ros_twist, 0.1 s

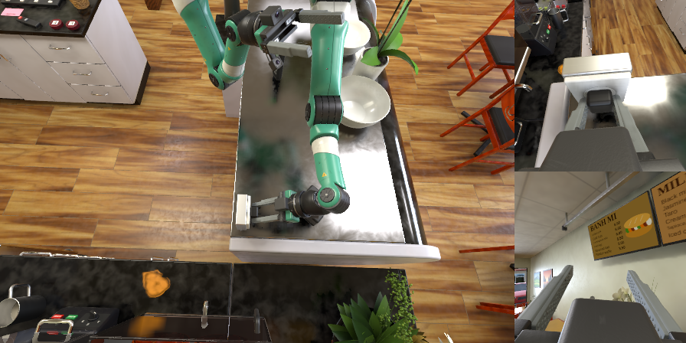R 266 180 1688, 53 72 44, 84 -52 -16, 80. L 505 123 1276, 13 -72 -68, -98 -17 -1, 35. Base. Camera 661 137 1967, -38 -5 -92, -20 98 3

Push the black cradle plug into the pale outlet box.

right_twist: {linear: {x: 0.000, y: 0.000, z: 0.000}, angular: {x: 0.00, y: 0.00, z: 0.00}}
right_gripper: {position: 0.080}
left_twist: {linear: {x: -0.005, y: -0.001, z: -0.001}, angular: {x: -0.05, y: 0.00, z: -0.02}}
left_gripper: {position: 0.000}
cmd_vel: {linear: {x: 0.000, y: 0.000}, angular: {z: 0.00}}
